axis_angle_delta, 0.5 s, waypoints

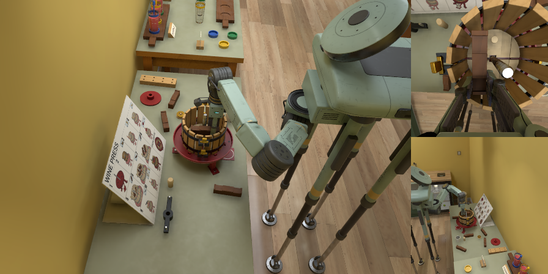R 546 -10 198, 2 6 -100, 0 -100 -6, 25. Base. Camera 611 920 1180, -3 -67 -74, -100 -3 6

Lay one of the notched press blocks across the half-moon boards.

position: 0.3 0.1 -0.8; rotation: 0.40 -0.59 0.69 0.7; gripper: 0.1
base: 0.0 0.0 0.0
